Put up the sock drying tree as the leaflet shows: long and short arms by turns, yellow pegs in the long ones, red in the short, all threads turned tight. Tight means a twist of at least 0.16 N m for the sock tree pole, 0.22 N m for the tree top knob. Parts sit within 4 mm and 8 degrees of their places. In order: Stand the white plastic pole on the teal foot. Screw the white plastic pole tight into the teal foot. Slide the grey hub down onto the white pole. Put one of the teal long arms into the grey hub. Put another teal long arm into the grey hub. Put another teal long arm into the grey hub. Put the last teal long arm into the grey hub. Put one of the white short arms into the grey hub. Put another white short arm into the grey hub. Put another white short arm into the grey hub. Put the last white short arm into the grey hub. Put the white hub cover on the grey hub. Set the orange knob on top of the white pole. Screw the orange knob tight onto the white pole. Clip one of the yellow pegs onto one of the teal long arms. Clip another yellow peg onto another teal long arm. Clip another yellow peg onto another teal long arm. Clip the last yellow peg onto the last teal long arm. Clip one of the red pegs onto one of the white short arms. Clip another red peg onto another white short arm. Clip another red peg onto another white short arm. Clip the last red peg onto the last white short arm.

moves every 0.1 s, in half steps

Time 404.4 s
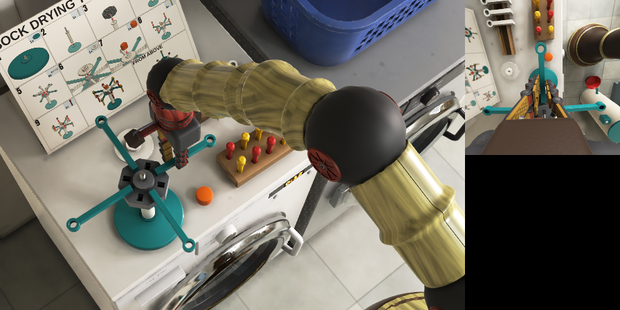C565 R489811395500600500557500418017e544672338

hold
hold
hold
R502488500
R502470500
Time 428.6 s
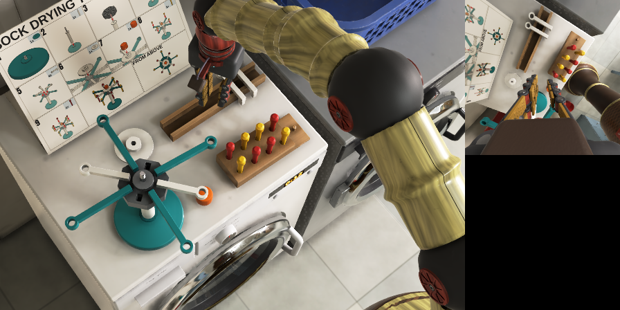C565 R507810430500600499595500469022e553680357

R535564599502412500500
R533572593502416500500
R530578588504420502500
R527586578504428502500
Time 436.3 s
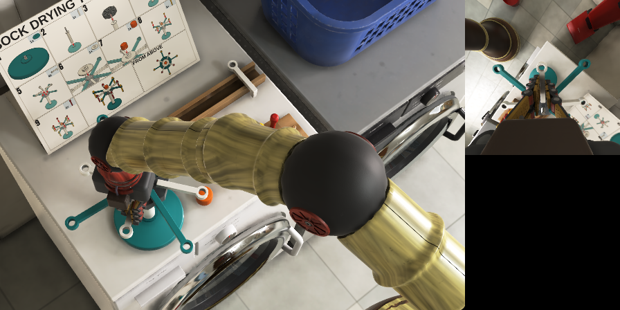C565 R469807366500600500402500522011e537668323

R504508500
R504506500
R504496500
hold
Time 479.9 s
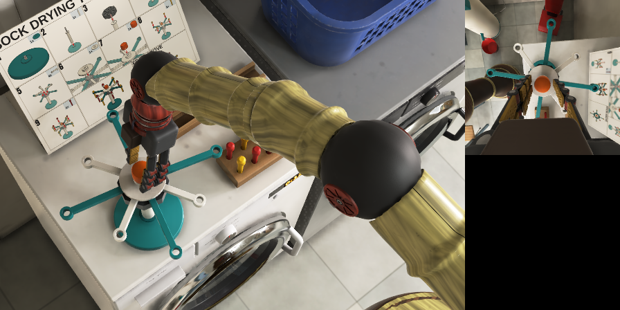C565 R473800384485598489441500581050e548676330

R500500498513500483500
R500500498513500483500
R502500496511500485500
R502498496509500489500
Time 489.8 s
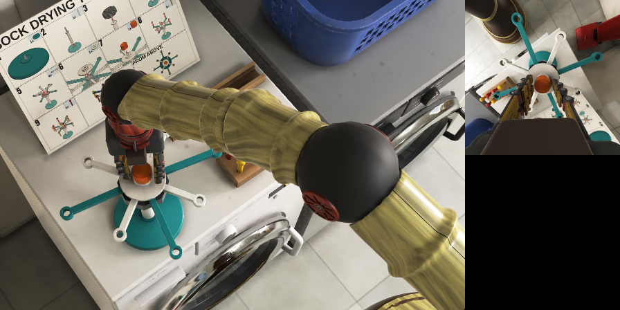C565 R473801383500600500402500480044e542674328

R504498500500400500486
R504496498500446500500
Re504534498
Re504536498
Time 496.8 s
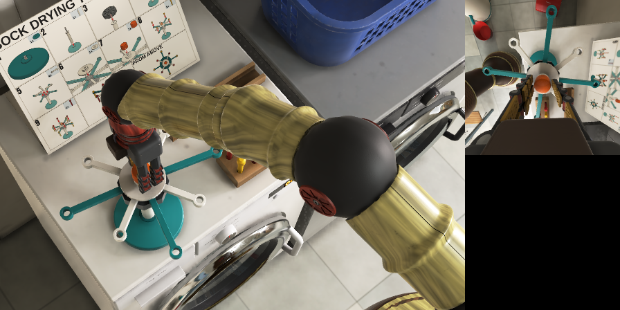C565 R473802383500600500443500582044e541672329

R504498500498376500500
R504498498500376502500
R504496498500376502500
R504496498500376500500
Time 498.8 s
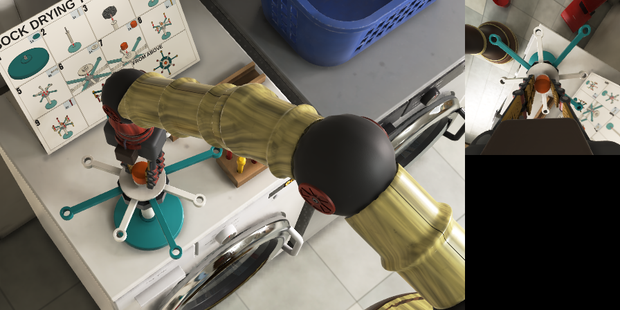C565 R473802384500600500412500548035e540672330

R502500498502626500500
R502500500502626498500
R502500500500624498500
R502500500502624500500
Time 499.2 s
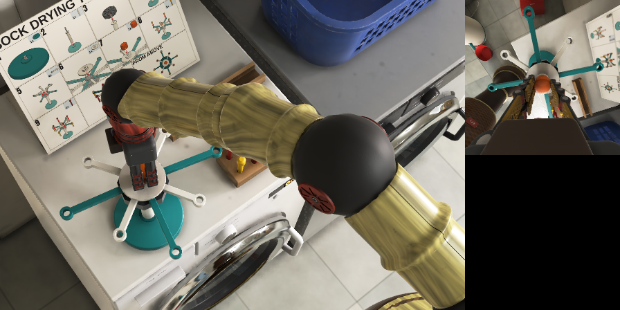C565 R473802383500600500483500598035e540672330

R504500500502624500500
R502500500500624498500
R502500500500624498500
R502500500502626498500
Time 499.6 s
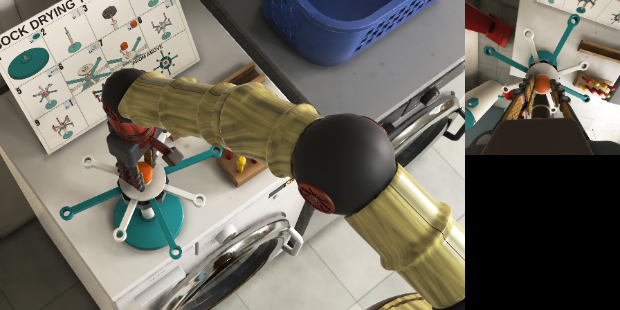C565 R473802383500600499557501582035e540672330

R504500500502626498500
R504500500502624498500
R504500500500624498500
R504500500500624498500
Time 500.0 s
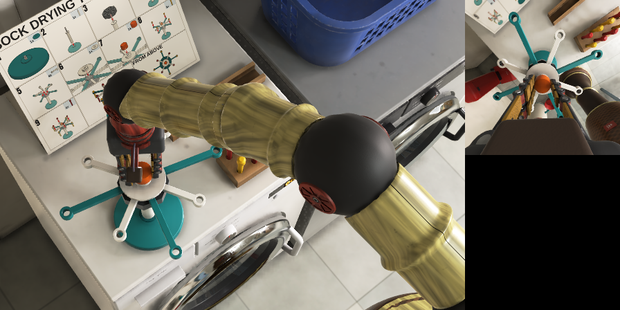C565 R473802383499600500600501495035e540672330

R504500500500624498500
R504500500500624498500
R504500500500626498500
R504500500500626498500
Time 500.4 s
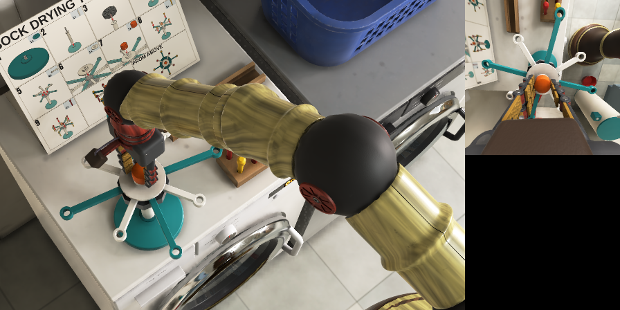C565 R473802383499600500558501419035e540671330

R504500500498624498500
R504500500498624498500
R504500500498622498500
R504500500498588500500
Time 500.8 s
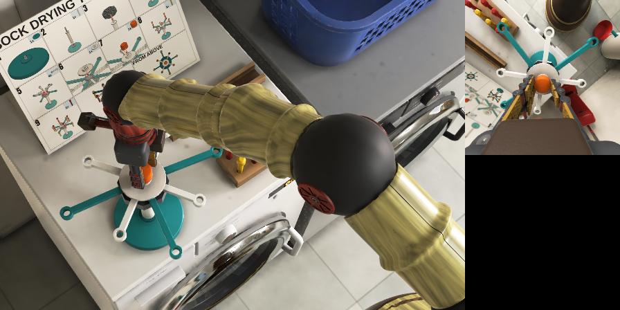C565 R473802383500600500474500404035e540671330

R504500498500542500500
Re498526500
Re498526502
Re496522504
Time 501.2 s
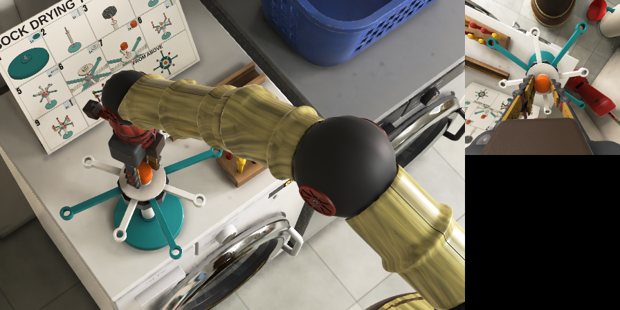C565 R473802383500600501456500410035e541672329

Re494518506
Re494518506
R504500500498500500510
R504500500498500500509
hold
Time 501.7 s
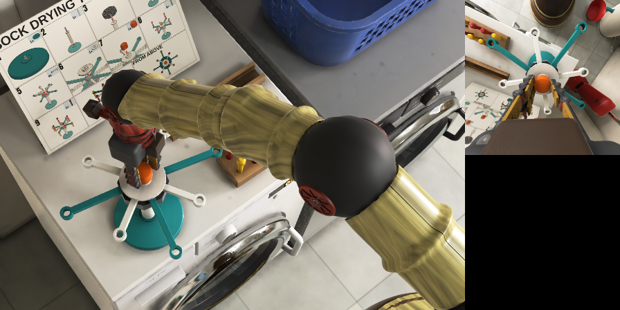C565 R473802384500600500456500410035e540672329

Re498514502
hold
hold
R502494500500498500500
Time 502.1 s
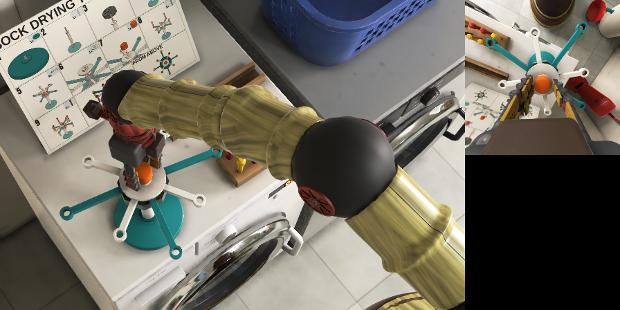C565 R473803384500600500456500410044e541673329

R504496498500464500500
R502496498500416502500
R502496500500384502500
R504496500500376500500
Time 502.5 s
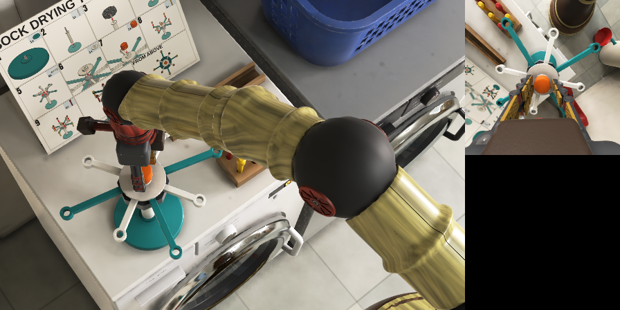C565 R473803383500600500494500400044e541673329

R504496500500376500500
R504496500500376500500
R504496500498376500500
R504496500498376500500
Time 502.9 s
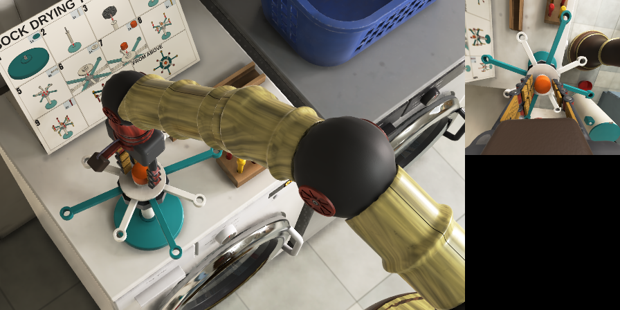C565 R473802383500600500581500442044e541673329

R502496500498376502500
R502498500500376502500
R504498500500376500500
R504496498500376500500
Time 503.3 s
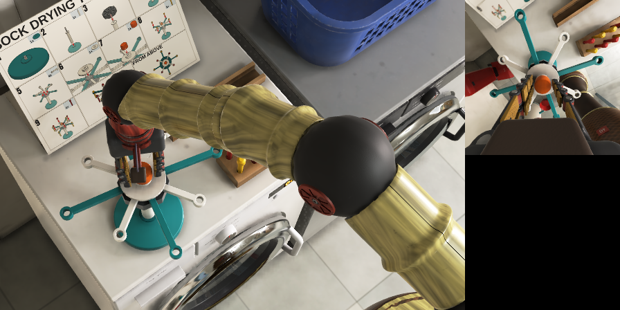C565 R473802384500600500599500516044e540673329

R504496498500376500500
R504498500500376500500
R504498500498376500500
R502496500498376500500
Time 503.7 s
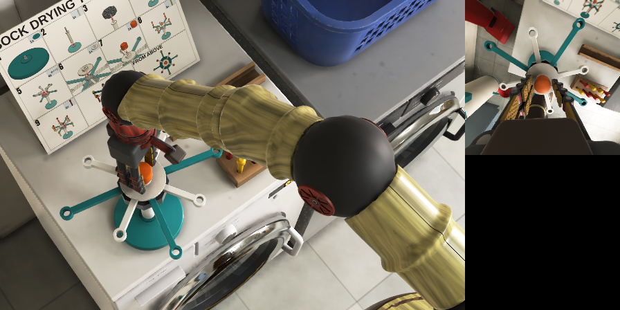C565 R473802383500600500549500587044e540672330

R502496500500376500500
R504496500500376502500
R504496500500376502500
R504496500500376500500
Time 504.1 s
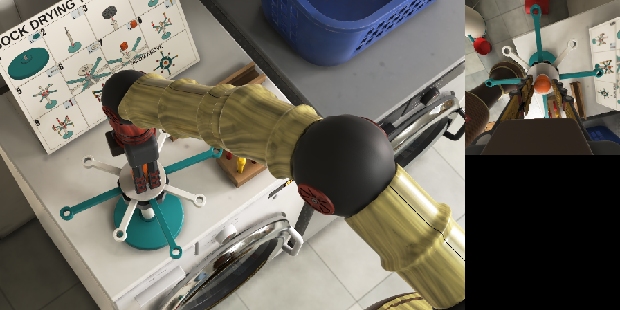C565 R473802383500600500452500588044e540672330

R502496500500376500500
R502498500498376500500
R502496500498376500500
R504496500500376502500
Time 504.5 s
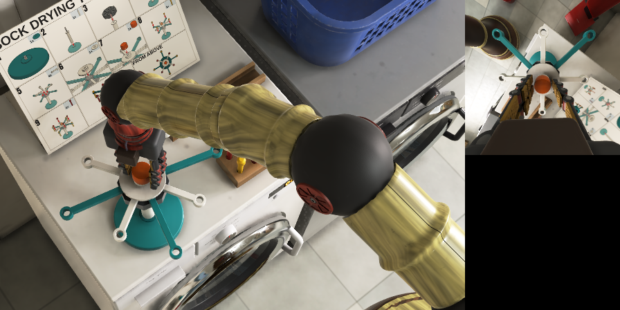C565 R473802383501600500402501518044e540672330

R504494500500376502500
R504496498500378502486
R502496498500412500500
R504498500500460500500
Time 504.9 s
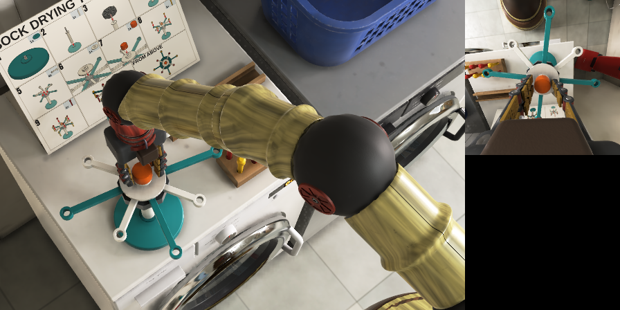C565 R473802383500600500419500441044e540672329

hold
hold
hold
hold
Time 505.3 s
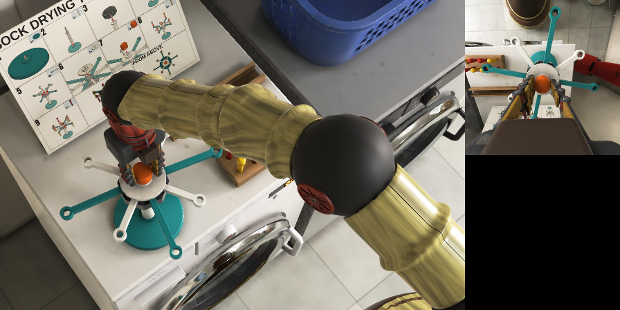C565 R473802383500600500422500438036e540672330

R504496500
hold
R504496500500500500492
R504496500500502500500
R504496500500536500500
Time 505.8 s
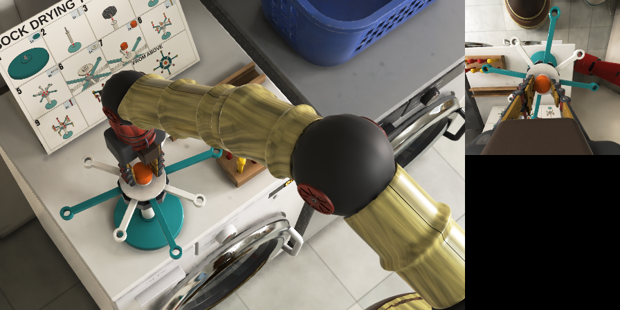C565 R473802383500600500421500438036e540672330

R504498500500584500500
R504498500500614500500
R504498500500622500500
R504498500500624500500
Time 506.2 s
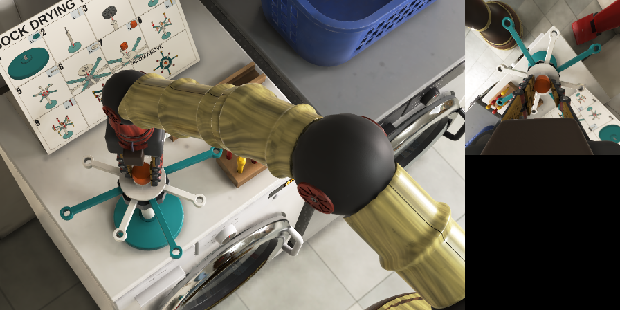C565 R473802383500600500401500516036e540672330

R504498500500624498500
R504498500500624498500
R504498498500624498500
R504498498500624498500
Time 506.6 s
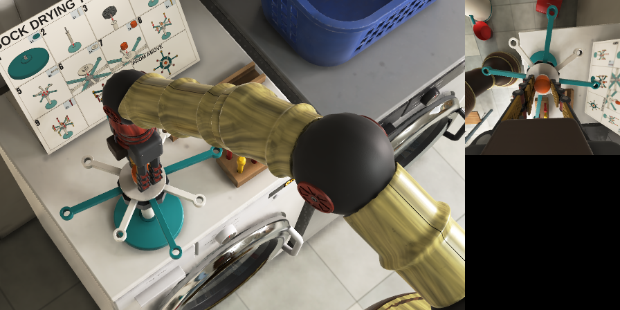C565 R473802383500600500451500587036e540672330

R504498498500624498500
R504498498500624498500
R504498498500624498500
R504498500500624500500
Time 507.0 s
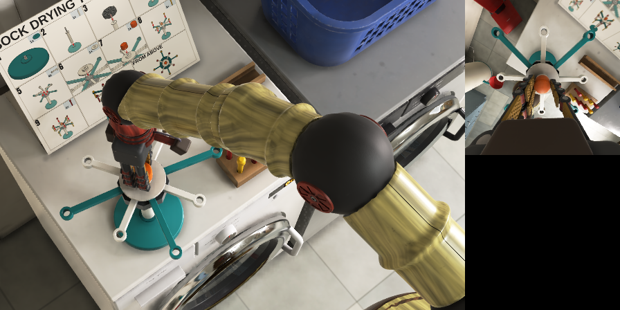C565 R473803383500600500538500593035e540672330

R502498500500624500500
R502498500500624500500
R502498500500624500500
R502498500500626500500
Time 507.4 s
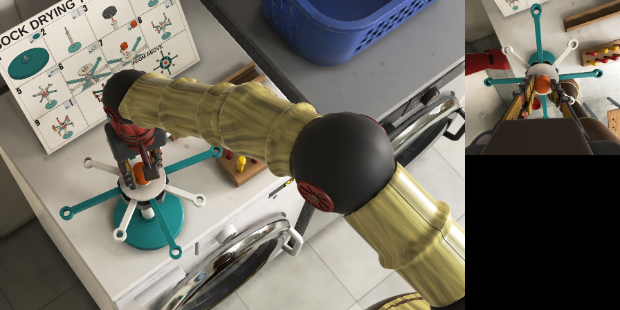C565 R473803383500600500596500528035e540672330

R502498500500626498500
R502498500500624498500
R502498500500624498500
R502498500502624498500
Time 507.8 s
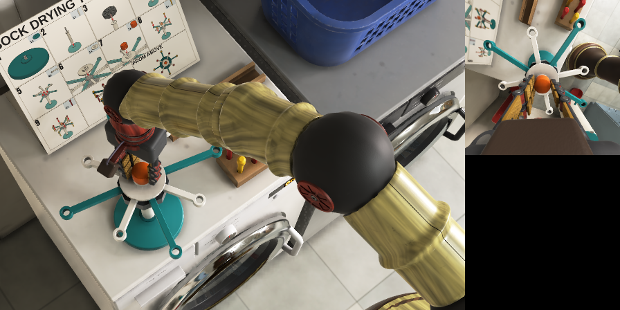C565 R473803383499600500582500442035e540672330

R502498500502624498500
R502498500500624498500
R504498500500624500500
R504498500500624500500
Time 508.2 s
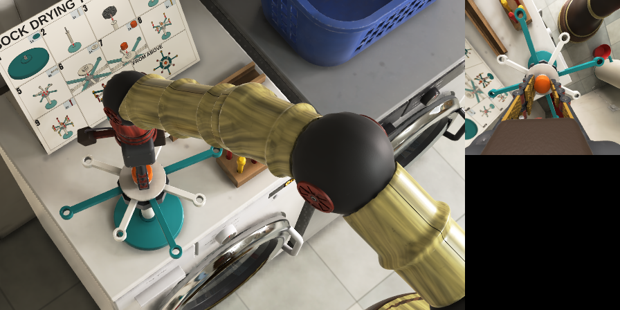C565 R473803383499600500506500400035e540671330

R504498500500622498500
R504498500500588498500
R504498500500542500500
hold
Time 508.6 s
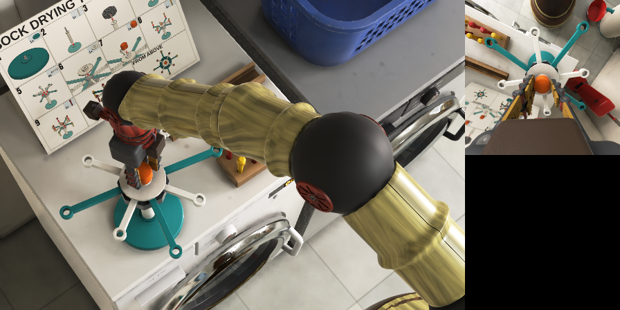C565 R473803383500600500456500410035e540671330

Re498528500
Re498528500
hold
Re496522502
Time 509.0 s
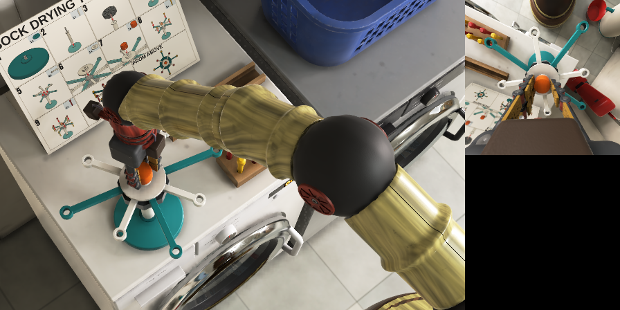C565 R473803383500600500456500410035e540672330

hold
Re496520504
R504496500500500500510
R504496500500500500508
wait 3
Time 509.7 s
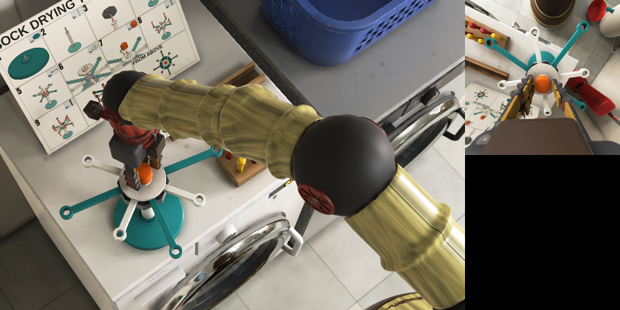C565 R473803383500600500456500410045e540672330

hold
R502498500500498500500
R502498500500468500500
R502496500500424500500
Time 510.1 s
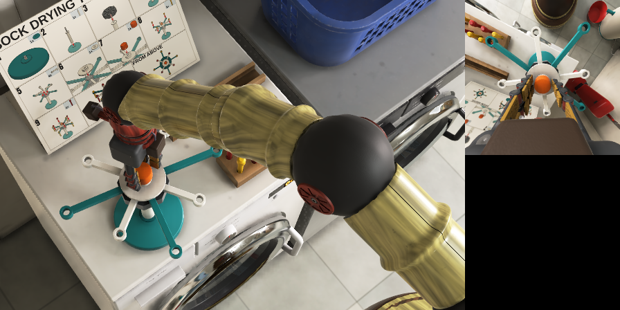C565 R473803383500600500464500407044e540672330

R504496498500396500500
R504496498500388500500
R504496500498388500500
R502496500498388500500
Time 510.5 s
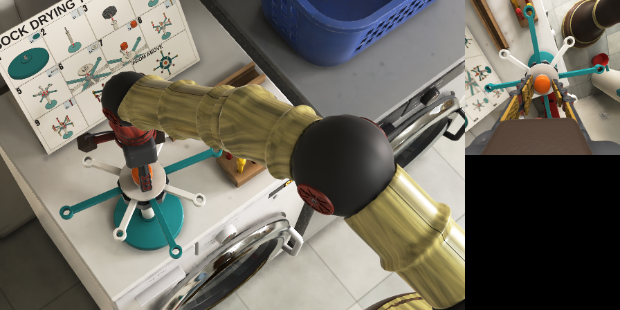C565 R473803383500600500540500408044e540672330

R504498500498388502500
R504496500500388502500
R504494500500388502500
R502496500500388500500
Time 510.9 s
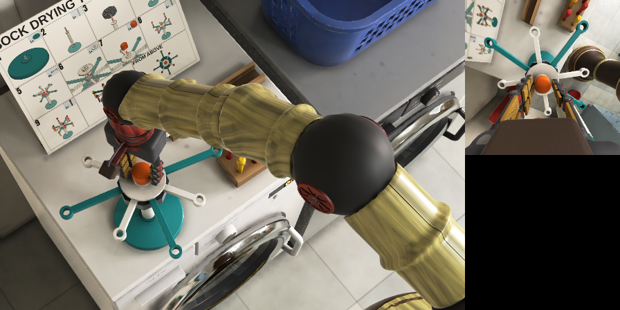C565 R473803383500600500594500466044e540672330

R504498500500388500500
R504498500500388500500
R504496500500388500500
R502496500498388500500
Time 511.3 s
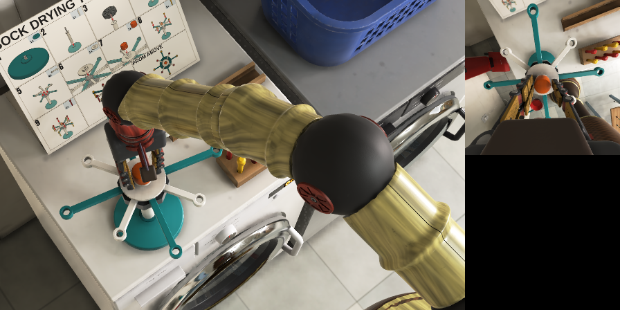C565 R473803383500600500590500544044e540672330

R504496498498388500500
R504496500500388500500
R504496500500388502500
R502496500500390500484
